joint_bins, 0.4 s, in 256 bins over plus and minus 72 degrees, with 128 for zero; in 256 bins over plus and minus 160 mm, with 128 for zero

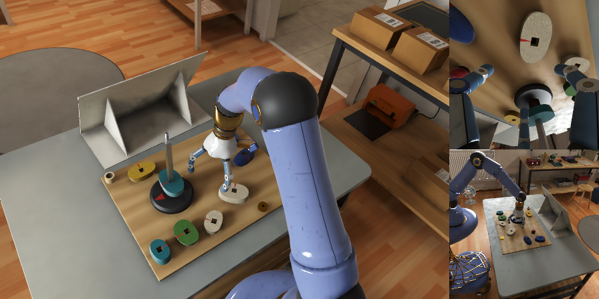R joints 22 35 -13 102 22 49 -145, 470 -215 85, 5 15 -99, -11 98 14, 113, tips 0 -64 147, 55 32 147, -56 33 147. Torso joints 503. Base. Camera 115 278 861, 37 -56 -74, -79 -61 6

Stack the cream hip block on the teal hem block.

134 127 130 139 114 113 101 202 128 128 128 128 128 128 128 128 128 128 128 128 128
